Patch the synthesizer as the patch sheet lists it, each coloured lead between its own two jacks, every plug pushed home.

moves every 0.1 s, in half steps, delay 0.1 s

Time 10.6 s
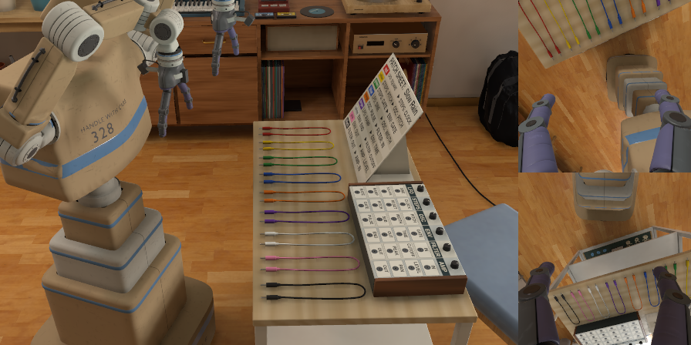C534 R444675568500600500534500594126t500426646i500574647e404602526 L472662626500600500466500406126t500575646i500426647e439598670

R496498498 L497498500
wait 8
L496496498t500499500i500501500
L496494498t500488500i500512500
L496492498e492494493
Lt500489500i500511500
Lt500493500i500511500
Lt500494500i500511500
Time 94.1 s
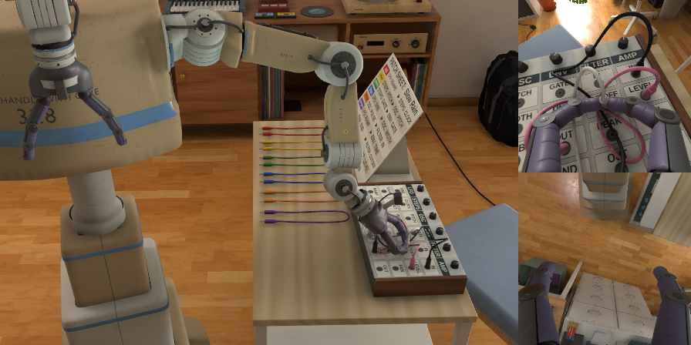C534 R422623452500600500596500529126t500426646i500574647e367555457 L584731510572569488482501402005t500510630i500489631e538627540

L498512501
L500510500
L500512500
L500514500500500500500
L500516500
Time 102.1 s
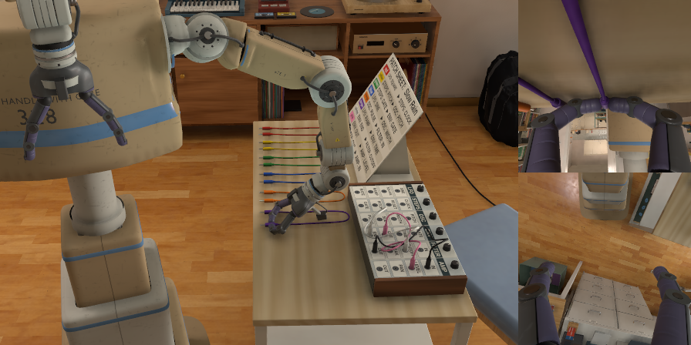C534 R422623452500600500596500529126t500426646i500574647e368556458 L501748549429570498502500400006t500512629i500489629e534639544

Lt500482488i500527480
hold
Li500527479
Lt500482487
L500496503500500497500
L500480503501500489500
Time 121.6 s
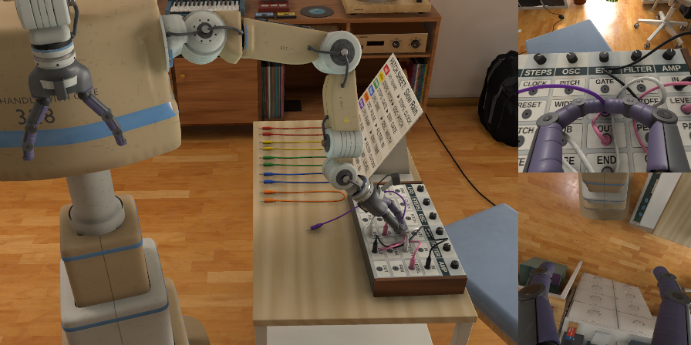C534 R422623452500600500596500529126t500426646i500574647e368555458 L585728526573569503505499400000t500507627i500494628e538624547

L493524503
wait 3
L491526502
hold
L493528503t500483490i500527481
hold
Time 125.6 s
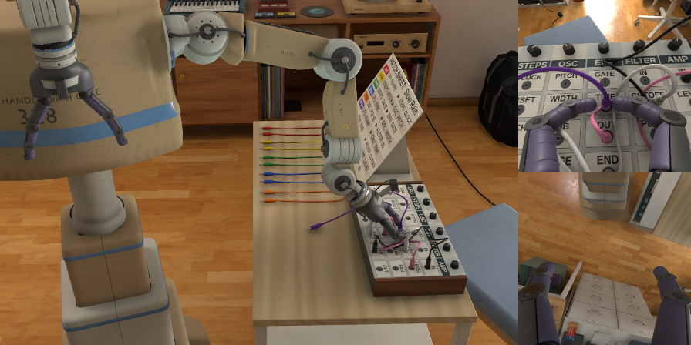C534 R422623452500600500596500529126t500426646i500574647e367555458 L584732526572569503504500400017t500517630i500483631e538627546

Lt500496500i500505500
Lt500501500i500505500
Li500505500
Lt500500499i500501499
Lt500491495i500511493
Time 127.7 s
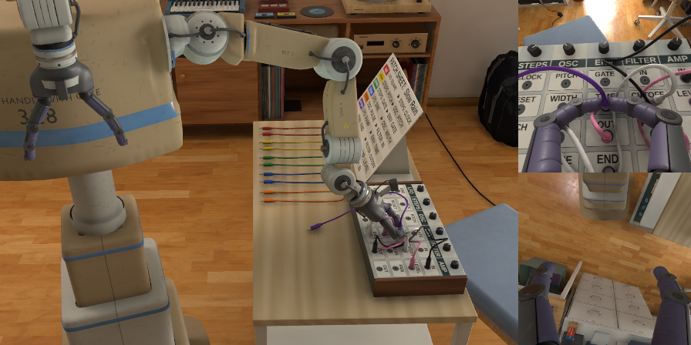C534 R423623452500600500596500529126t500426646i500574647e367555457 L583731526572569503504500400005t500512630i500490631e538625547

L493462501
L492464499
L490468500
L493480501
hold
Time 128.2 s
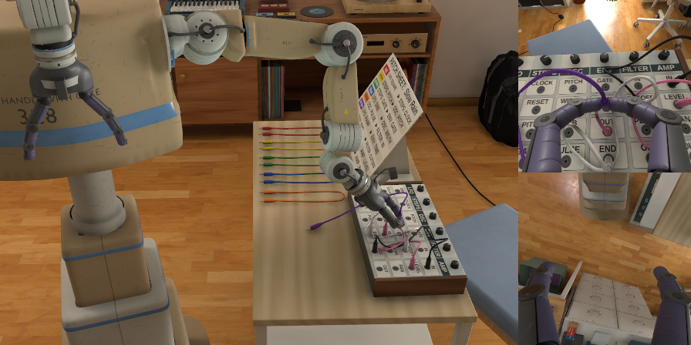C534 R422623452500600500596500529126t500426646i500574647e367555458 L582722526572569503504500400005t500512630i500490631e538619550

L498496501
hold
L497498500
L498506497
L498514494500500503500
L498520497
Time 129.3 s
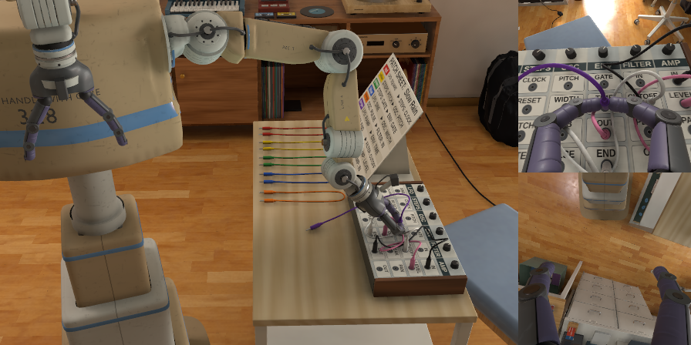C534 R422623452500600500596500529126t500426646i500574647e367555457 L584729526571570503504500400005t500512630i500490631e538623548

L516496510
L516496510
L509496508
hold
L490496498
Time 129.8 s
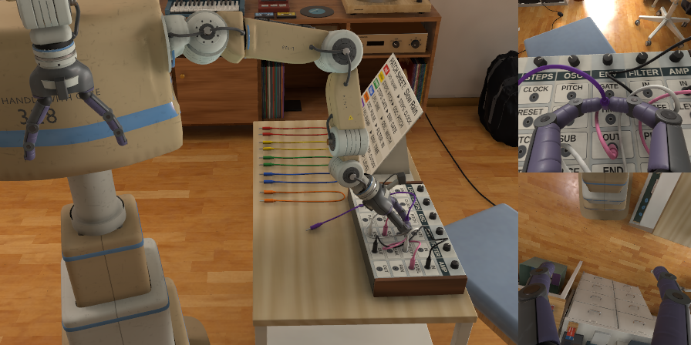C534 R422623452500600500596500529126t500426646i500574647e367555457 L588729528571570503504500400005t500512630i500490631e538623548

L481494492
L480494491
L481496492
L486496496
hold
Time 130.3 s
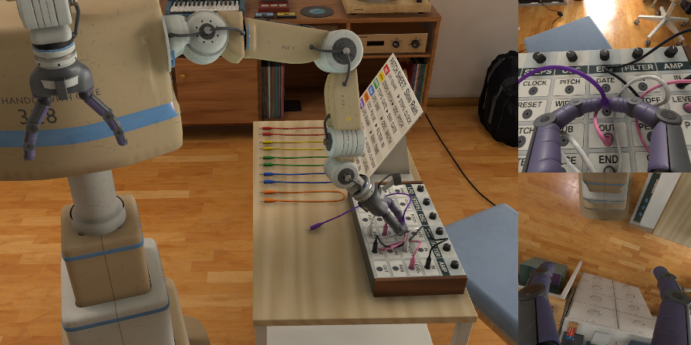C534 R422623452500600500596500529126t500426646i500574647e367555457 L584728526571570503504500400005t500512630i500490631e538623548

hold
hold
L498498501500486500500
L497496500500470500500
L499496498500464500500
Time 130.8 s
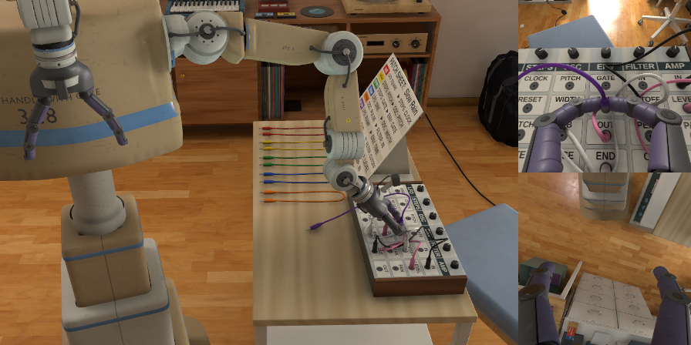C534 R422623452500600500596500529126t500426646i500574647e367555457 L583729526570571510514500401005t500512630i500490631e538625545

L498496501502466499500e499526457
L497500502502478499500
L497502500502494499500
L497502502500514500500
L497500502500530500500
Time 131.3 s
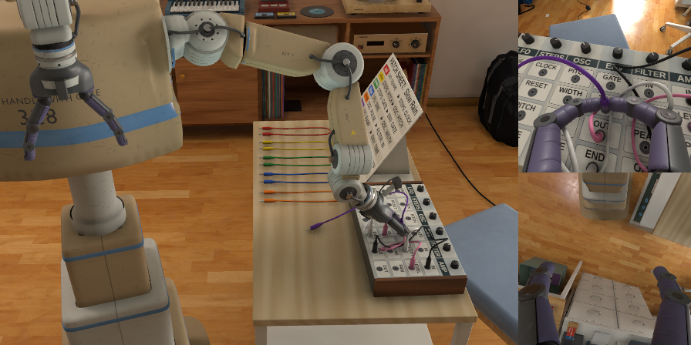C534 R422623452500600500596500529126t500426646i500574647e367555458 L584730526569570518525500403005t500512630i500490631e538628541

L497498502500536500500
L497498502500536500500
L498498501500536500500
L498500501497538500500
L497498502497538500500
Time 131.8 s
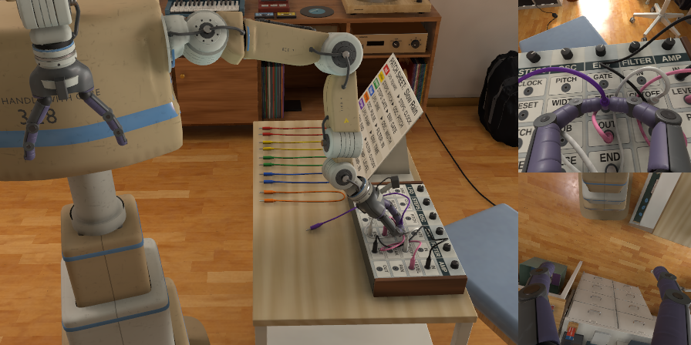C534 R422623452500600500596500529126t500426646i500574647e367555458 L584730526571570495492501400005t500511630i500490631e538624548

L496498501497540500500
L498498501499538498500
L497500500500538500500
L497500500500538500500
L498500501498536501500
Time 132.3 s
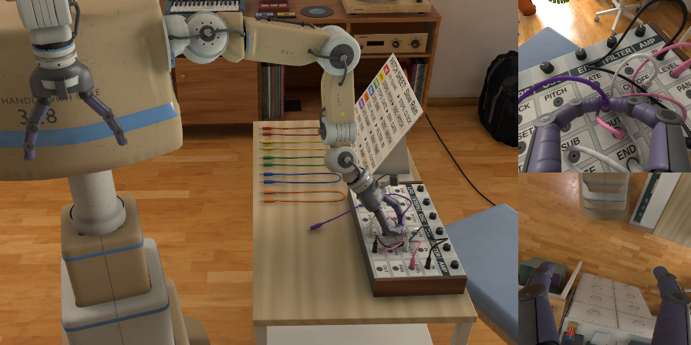C534 R422623452500600500596500529126t500426646i500574647e367555458 L583731525565570470458501409005t500511630i500490631e537624551

L498500501497536500500
L496500501499536498500
L496500501500524500500
hold
hold
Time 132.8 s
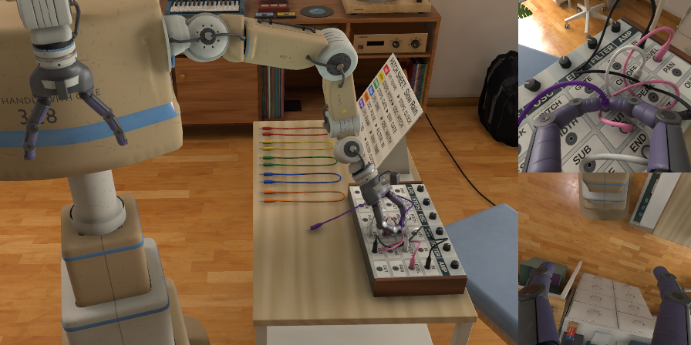C534 R422623452500600500596500529126t500426646i500574647e367555458 L583731525556570456437501422005t500511630i500490631e536626552

hold
hold
hold
L497502500t500481486i500529476
Lt500487491i500521484
L497500500t500501499i500503495
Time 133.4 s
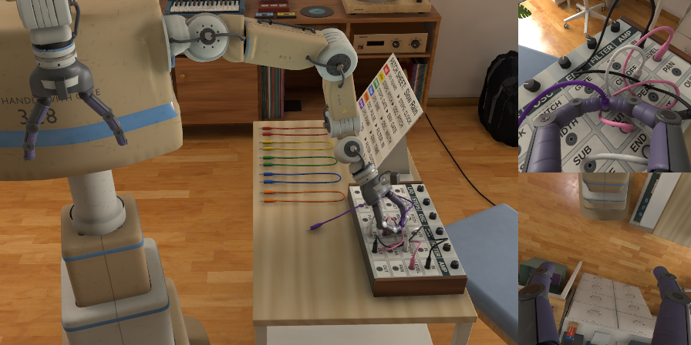C534 R422623452500600500596500529126t500426646i500574647e367555458 L583731525556570456437501422005t500511630i500490631e536627552

Lt500510500i500489499
Lt500513501i500487500
Lt500512502i500485502
L496496501t500508500i500493501
Li500498500
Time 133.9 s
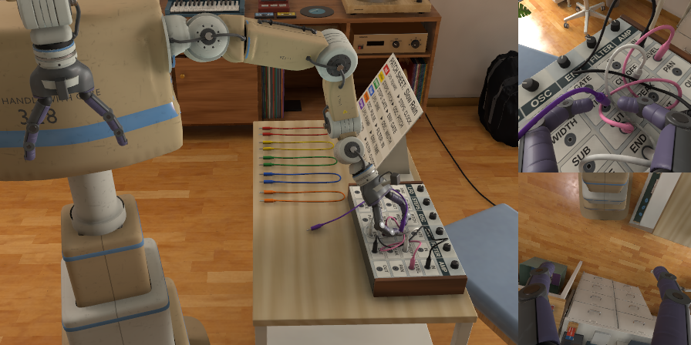C534 R422623452500600500596500529126t500426646i500574647e367555458 L583731525555570456437500422032t500525631i500476630e536627552

Lt500499499i500501500
Lt500497500
hold
Lt500498500
hold
hold
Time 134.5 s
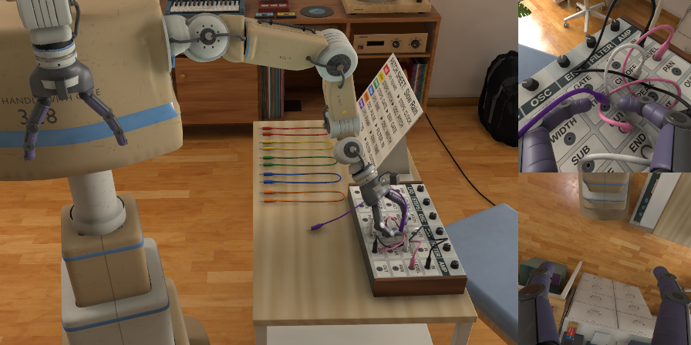C534 R422623452500600500596500529126t500426646i500574647e367555458 L583731525556570456438500422030t500524630i500477630e536627552

L498494501491500505500
L501490502485500510500
L502488503477498513500
L504488505474498516500
L502490503477500513500
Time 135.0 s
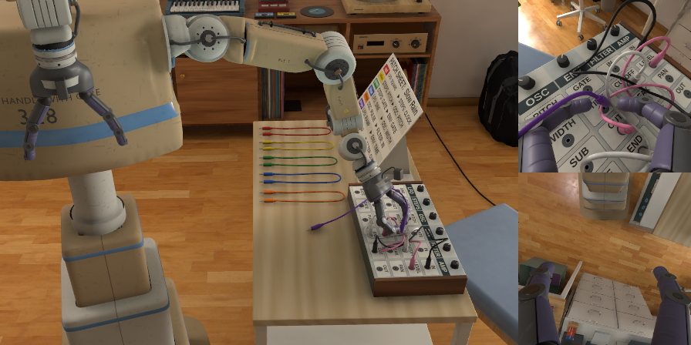C534 R422623452500600500596500529126t500426646i500574647e367555458 L584730525549568446439482423029t500523630i500477630e535630552

L500490500485500510500
hold
hold
hold
Lt500496500i500505500
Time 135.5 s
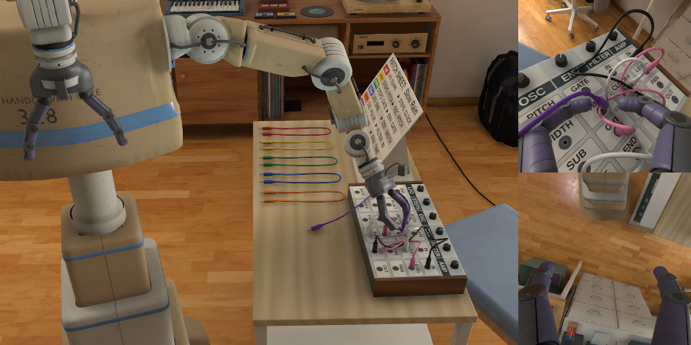C534 R422623452500600500596500529126t500426646i500574647e367555458 L584729525546566441440474424029t500523630i500477630e534633553

hold
Lt500496500i500505500
Lt500497500i500505500
Lt500497500i500505500
Lt500497500i500505500
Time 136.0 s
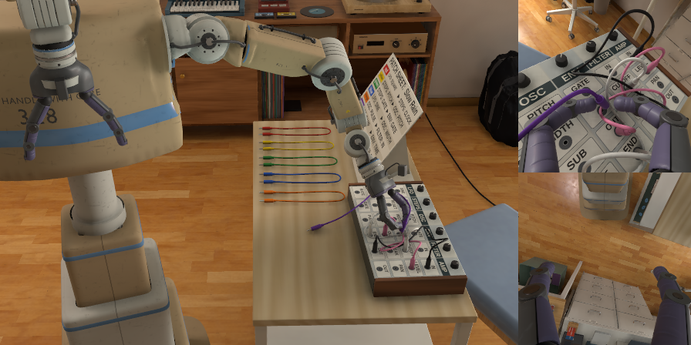C534 R422623452500600500596500529126t500426646i500574647e367555458 L584729525546566441440475424017t500518630i500484630e534633553

Lt500497500i500505500
Lt500496500i500505500
Lt500496500i500505500
Lt500496500i500505500
Lt500500499i500501499
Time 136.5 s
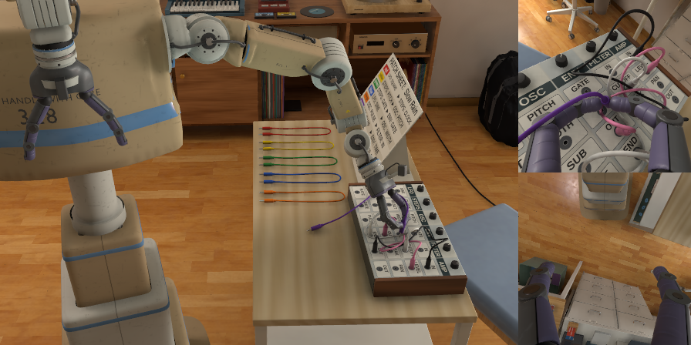C534 R422623452500600500596500529126t500426646i500574647e367555458 L584729525547566441440475424007t500513631i500490631e534633553

Lt500493495i500511493
Lt500487491i500520486
Lt500482488i500526480
hold
Lt500485490i500522484
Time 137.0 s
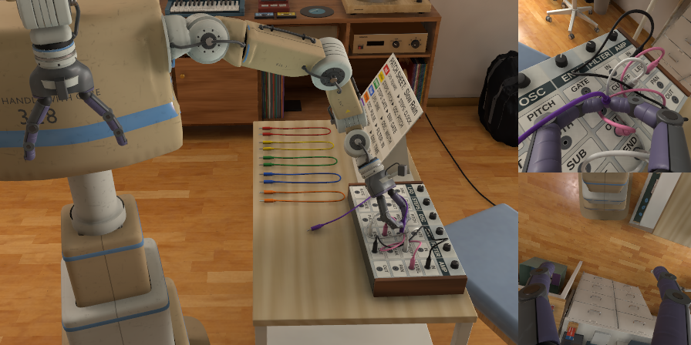C534 R422623452500600500596500529126t500426646i500574647e367555458 L584729525546566441440474424005t500513630i500491630e534633553

Lt500488493i500518489
Lt500490494i500515491
hold
L498492501502498499500t500489493i500516490
L500484503506498495500t500490494i500515491
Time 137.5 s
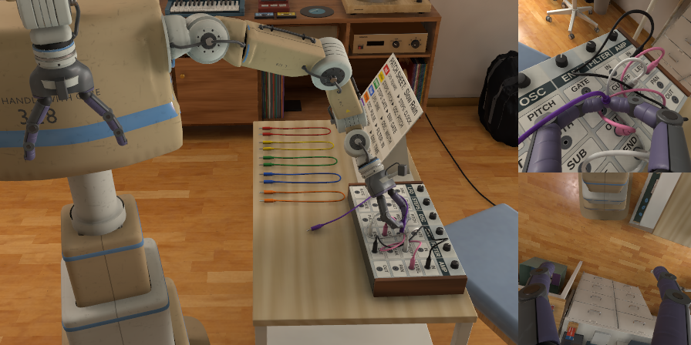C534 R422623452500600500596500529126t500426646i500574647e367555458 L584729525547566442441475424005t500513630i500491631e535632553

L500476503511498491500
L498470504517498489500
L501472507521496488500
L502480509520496489500
L503486507515498490500
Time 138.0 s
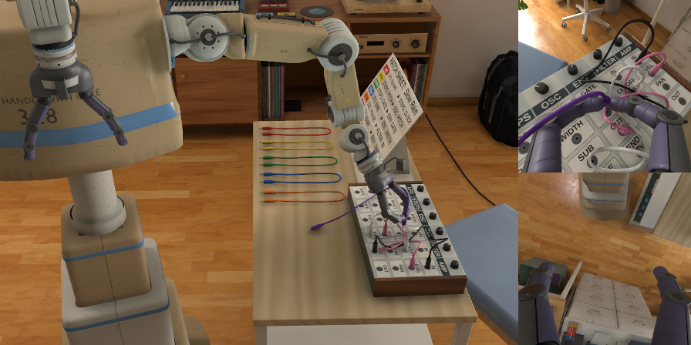C534 R422623452500600500596500529126t500426646i500574647e367555458 L585723526555569454441493419005t500513630i500491631e537620555

L502492506512498493500
L501494504507500497500
hold
hold
hold
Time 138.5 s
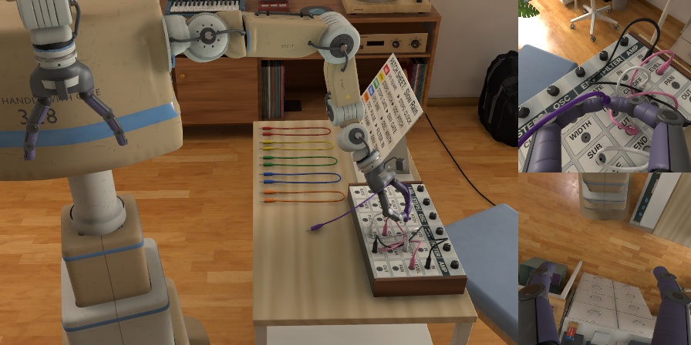C534 R422623452500600500596500529126t500426646i500574647e367555458 L586723527557570458441500419005t500513630i500491631e537618555

L497496502500492500500
L495498504500486500500
L497498505502476499500
L495498507501468502500
L492496506501464502500
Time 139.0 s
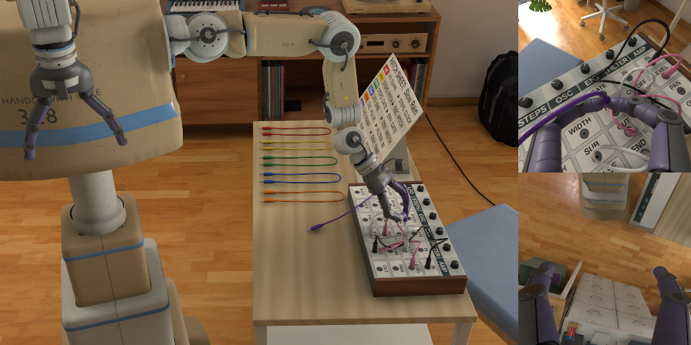C534 R422623452500600500596500529126t500426646i500574647e367555458 L586723528563570467453500412005t500513630i500491631e537617555

L492498506501464502500
L495498507501468502500
L497498505501474502500
L495498504501482502500
L497496502500488500500
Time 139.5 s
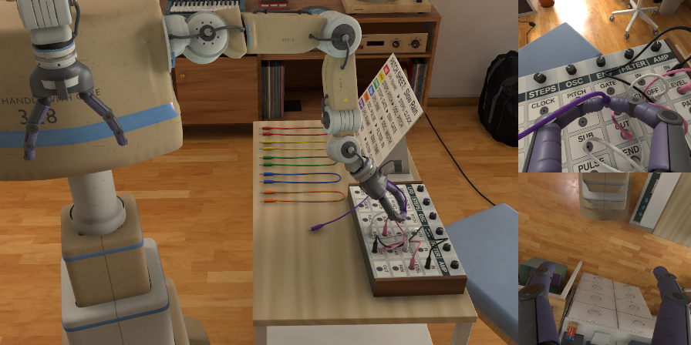C534 R422623452500600500596500529126t500426646i500574647e367555458 L585723530568572487481500402005t500513630i500492631e537616555

hold
hold
hold
L496506501501500502500
L494516502
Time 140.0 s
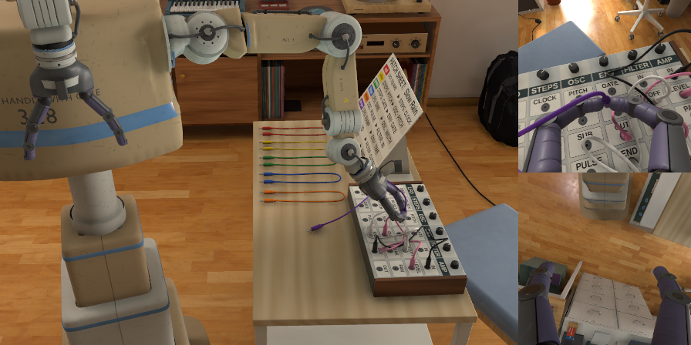C534 R422623452500600500596500529126t500426646i500574647e367555458 L585724530568572488483500401005t500513630i500492631e538616554

L494522502501500502500
L494520502
L492514496501500502500
L493504491
L492500486t500489493i500517489
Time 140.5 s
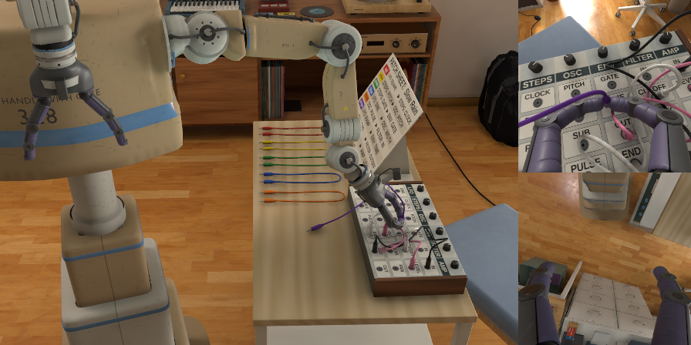C534 R422623452500600500596500529126t500426646i500574647e367555458 L584729530568573489483501401005t500513630i500491631e538620552

L492500483t500487492i500519487
L492500483t500485490i500522484
L492498486t500483488i500525481
L494498489t500482487i500527479
Lt500480485i500529476
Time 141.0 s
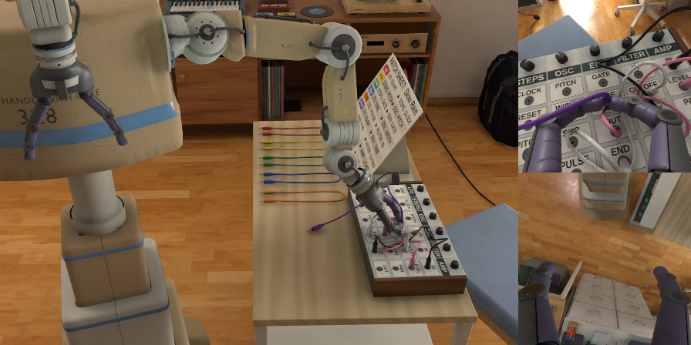C534 R422623452500600500596500529126t500426646i500574647e367555458 L583729526567573489483501401005t500513630i500491631e538621551

hold
hold
hold
hold
L500486503500504500500
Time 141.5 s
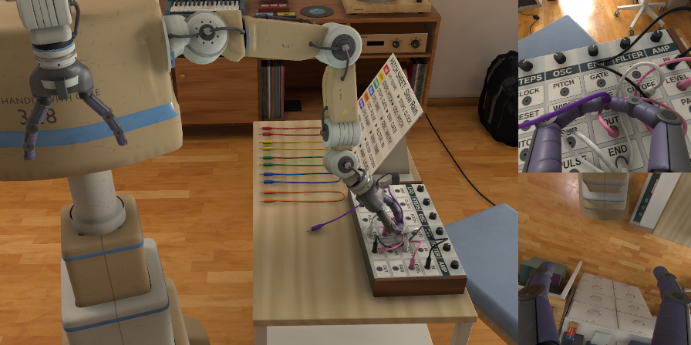C534 R422623452500600500596500529126t500426646i500574647e367555458 L583729526567573489483501401005t500512631i500491631e538621551

L501476504500510500500
L501470504500514500500t500483488i500526480
L501470504500518500500t500486490i500522484
L500478503500526500500t500489493i500517489
L498488501498536501500
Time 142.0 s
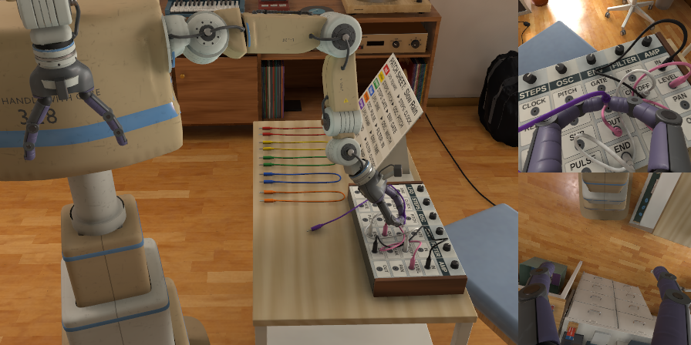C534 R422623452500600500596500529126t500426646i500574647e367555458 L583723526565573479468501405005t500512631i500491632e537615555

L498492501498542501500
L497492500500544500500t500488493i500518488
L497494500500538500500t500489493i500517489
L497494500500530500500
L497494500498522501500
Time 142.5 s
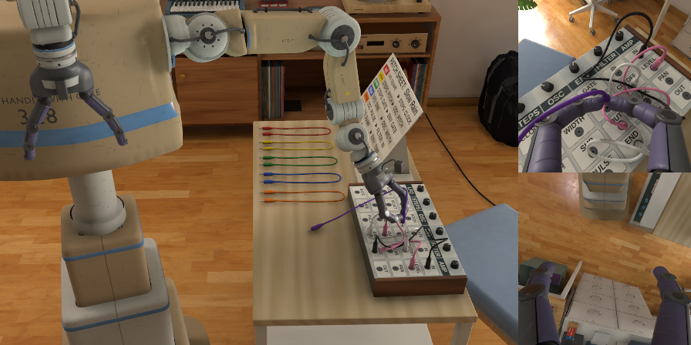C534 R422623452500600500596500529126t500426646i500574647e367555458 L583722525553574459438501422004t500512631i500491632e537615556

L497496502497514500500
L497496502499506498500
hold
L498496501500500500500
hold
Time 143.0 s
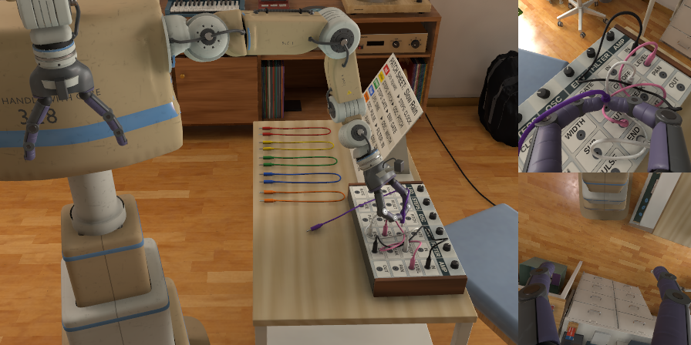C534 R422623452500600500596500529126t500426646i500574647e367555458 L583722525550574455433500426005t500512631i500491632e537616556

hold
L495504497
L489512493
L492518496
L496520501
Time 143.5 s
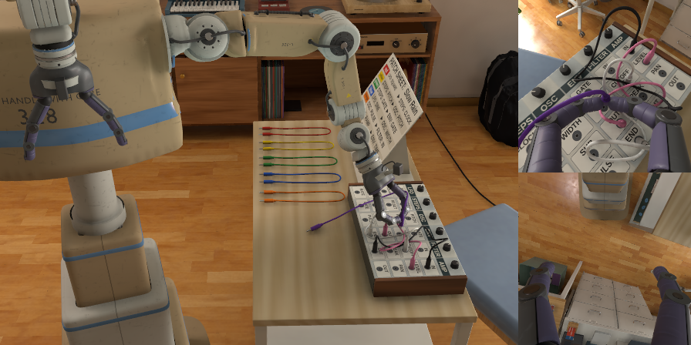C534 R422623452500600500596500529126t500426646i500574647e367555458 L582725524550574455433500426005t500512631i500491632e537619555

L497518502
L498512504
L501504507
L502498509
hold
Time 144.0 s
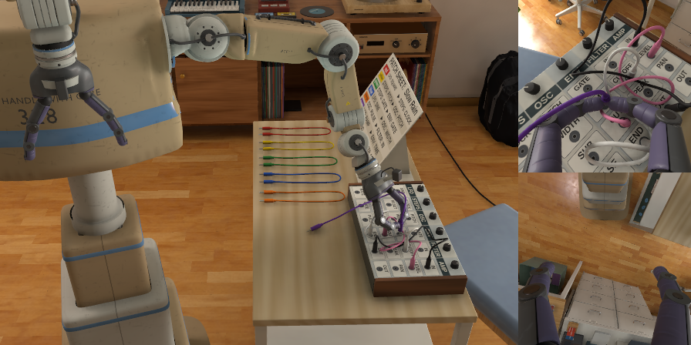C534 R422623452500600500596500529126t500426646i500574647e367555458 L583729526550574455433500426005t500512631i500491632e537622554

hold
hold
L498498501
L498502501
L496504501
L497504500
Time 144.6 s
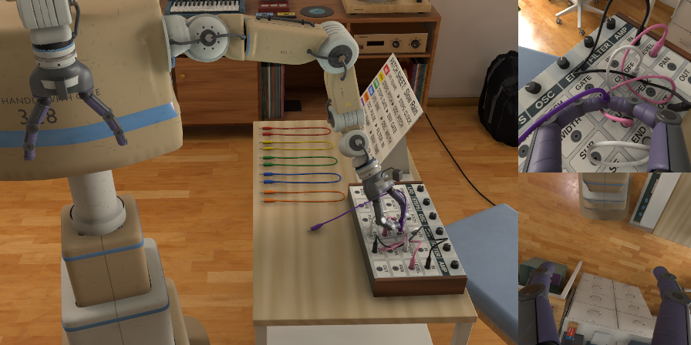C534 R422623452500600500596500529126t500426646i500574647e367555458 L583730526550574455433500426005t500512631i500491632e537623554

Lt500488493i500518488
Lt500486491i500521485
Lt500484489i500524482
Lt500483488i500526480
Lt500480485i500529475
L497506502i500530474
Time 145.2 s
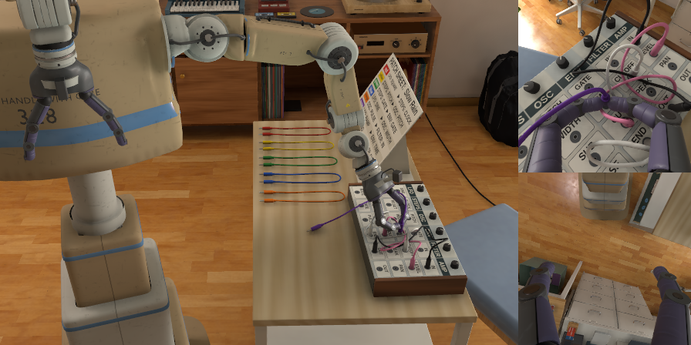C534 R422623452500600500596500529126t500426646i500574647e367555458 L583730526550574455433500426005t500512631i500491632e537624553

L497510502
L498510501
L497510502
L497512500
L497514500
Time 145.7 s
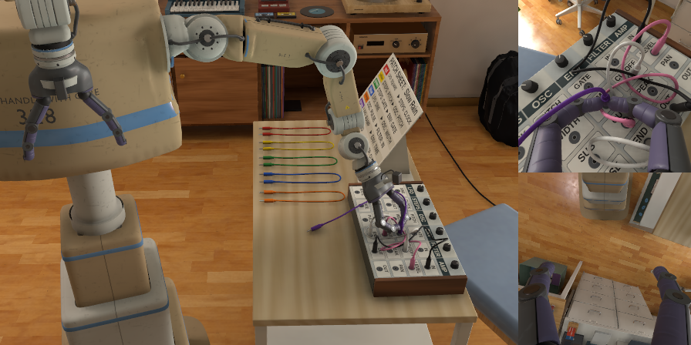C534 R422623452500600500596500529126t500426646i500574647e368555458 L583731526550573454433500426005t500512630i500491632e536626553

L499516498
L499514498
L497512500
L497514500
L500516500
